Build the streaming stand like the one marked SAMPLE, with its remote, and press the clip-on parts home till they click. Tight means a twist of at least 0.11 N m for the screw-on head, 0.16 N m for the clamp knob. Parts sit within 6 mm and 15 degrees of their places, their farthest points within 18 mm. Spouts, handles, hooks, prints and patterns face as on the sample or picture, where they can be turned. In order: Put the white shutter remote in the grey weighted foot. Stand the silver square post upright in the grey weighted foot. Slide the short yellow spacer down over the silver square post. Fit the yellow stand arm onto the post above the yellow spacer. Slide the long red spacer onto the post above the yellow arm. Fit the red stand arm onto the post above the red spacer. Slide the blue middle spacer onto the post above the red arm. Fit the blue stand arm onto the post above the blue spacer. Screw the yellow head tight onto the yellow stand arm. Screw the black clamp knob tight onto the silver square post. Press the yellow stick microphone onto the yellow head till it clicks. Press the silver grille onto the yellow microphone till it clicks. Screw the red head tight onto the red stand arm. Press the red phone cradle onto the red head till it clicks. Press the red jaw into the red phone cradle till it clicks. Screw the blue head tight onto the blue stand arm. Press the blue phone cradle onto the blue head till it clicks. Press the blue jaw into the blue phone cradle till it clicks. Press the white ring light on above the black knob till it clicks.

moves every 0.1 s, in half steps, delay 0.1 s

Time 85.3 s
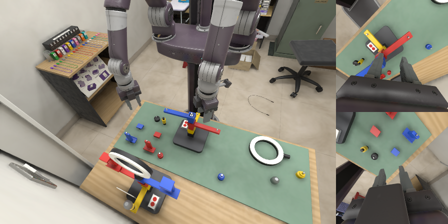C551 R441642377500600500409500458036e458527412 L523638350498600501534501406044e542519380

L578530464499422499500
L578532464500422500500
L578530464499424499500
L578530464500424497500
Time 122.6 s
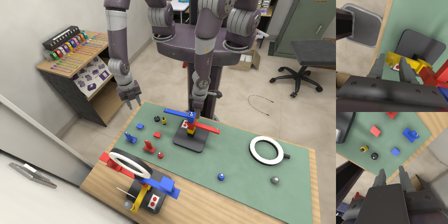C551 R441642377500600500409500458036e458527412 L519669379497600498483497401039e530542388

L501500501504388504500
L502500504504386504500
L500498503504386504500
L503500503504386504500
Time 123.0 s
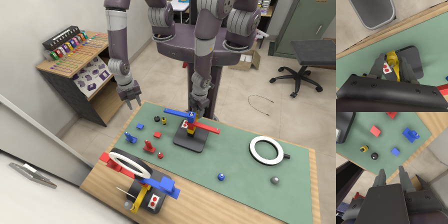C551 R441642377500600500409500458036e458527412 L519669378497600498561500421039e528541386

L501500501504386504500
L501500501504386504500
L500498503504386504500
L501498501504386504500
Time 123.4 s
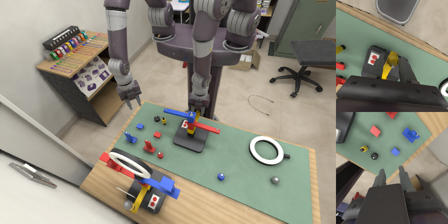C551 R441642377500600500409500458036e458527412 L519669378496600497600503491039e526541384

L501498501504386504500
L501500501504386504500
L501500501504386504500
L501498501503386503500
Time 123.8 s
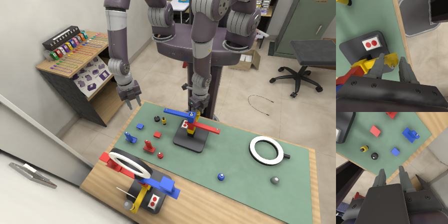C551 R441642377500600500409500458036e458527412 L520669379496600497574504567039e524541382

L501498501503384503500
L501498501504384504500
L501500501504390504500
L501498501503414503500
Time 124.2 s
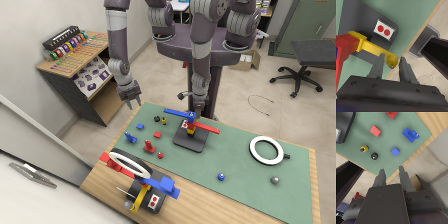C551 R441642377500600500409500458036e458527412 L520669378497600497501503600039e524541382

L501498501501446501461
L501498501500506500500
L501500501499562499500
L501500501496598499500
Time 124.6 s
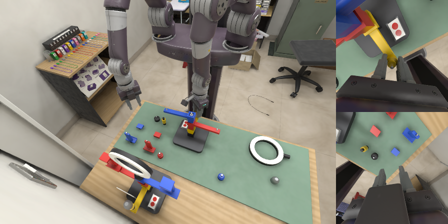C551 R441642377500600500409500458036e458527412 L520669378497600497465502594027e524541382

L501500501494610497500
L500500500496616496500
L499498501496618496500
L500498500496618499500
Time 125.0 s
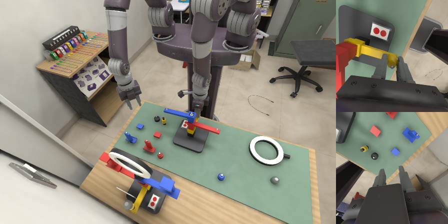C551 R441642377500600500409500458036e458527412 L520669379497600497538504592027e524541383

L500500500496616499500e501502499
L500500500494616497500
L500500500494616497500
L500500500496616496500
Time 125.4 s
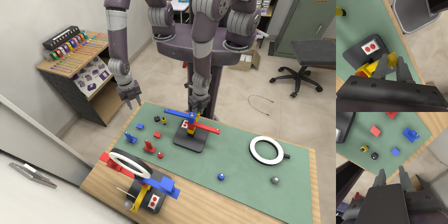C551 R441642377500600500409500458036e458527412 L520669379496600497594504533027e525541383

L499500499496618496500
L499500499496618496500e506502503
L499500499496616499500
L499500499496616499500
